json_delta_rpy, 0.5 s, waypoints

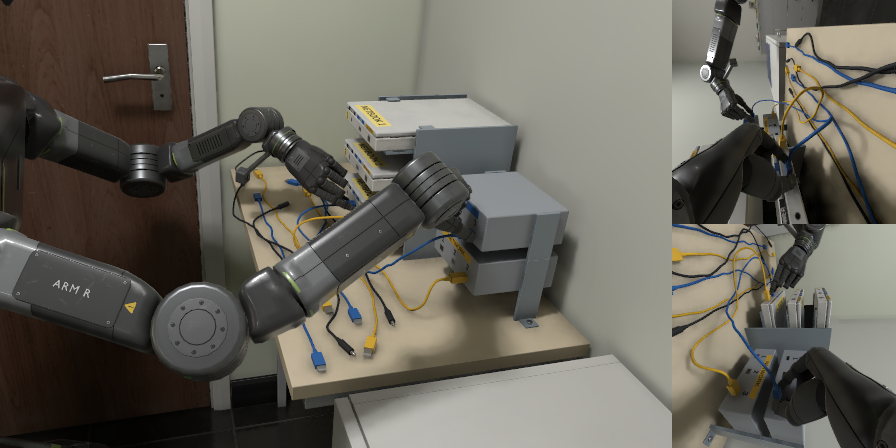R 756 -171 158, 73 11 -67, -5 99 12, 8, tips 14 30 125, 16 60 126, 6 45 63, -10 43 56, -22 41 51. L 660 110 82, 79 -11 -60, 6 99 -10, 7, tips 15 -31 125, 16 -62 127, 7 -45 63, -10 -43 56, -22 -42 51. Base. Camera 329 -893 576, 27 85 -46, 96 -28 4

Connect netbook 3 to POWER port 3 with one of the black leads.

{"right": {"position": {"x": -42.8, "y": 29.7, "z": 13.1}, "rotation": {"roll": -0.5, "pitch": -0.1, "yaw": -10.5}, "grip": 0.14, "thumb": {"thumb_x": 1.0, "thumb_y": -3.3, "thumb_z": -1.2}, "index": {"index_x": -0.5, "index_y": 6.5, "index_z": -0.8}, "middle": {"middle_x": 0.0, "middle_y": -1.4, "middle_z": 7.6}, "ring": {"ring_x": 0.1, "ring_y": -2.4, "ring_z": 6.2}, "little": {"little_x": 0.0, "little_y": -1.3, "little_z": 5.8}}, "left": {"position": {"x": -24.6, "y": 58.3, "z": 18.4}, "rotation": {"roll": 0.0, "pitch": 0.0, "yaw": 9.2}, "grip": 0.14, "thumb": {"thumb_x": 0.0, "thumb_y": 3.6, "thumb_z": -1.1}, "index": {"index_x": -1.5, "index_y": -4.8, "index_z": -1.7}, "middle": {"middle_x": 0.0, "middle_y": 1.2, "middle_z": 7.6}, "ring": {"ring_x": 0.1, "ring_y": 2.4, "ring_z": 5.3}, "little": {"little_x": 1.1, "little_y": 2.3, "little_z": 6.5}}, "base": {"forward": -0.5, "left": 0.0, "turn_left": 0.0}}
